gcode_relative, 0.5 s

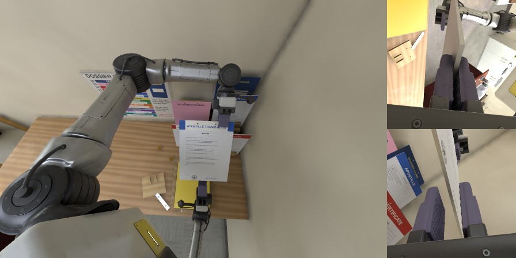R 273 45 303, 55 45 71, -54 -45 71, 20. L 477 128 513, -55 -44 -71, -55 -45 70, 4. Base. Head 42 62. Camera 208 43 950, 35 31 -88, 67 -74 0

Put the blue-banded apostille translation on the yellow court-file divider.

T1 G91 G1 X13.7 Y11.2 Z18.2
T2 G91 G1 X0.0 Y0.0 Z0.0 A0.0 B0.0 C0.0 S0.2
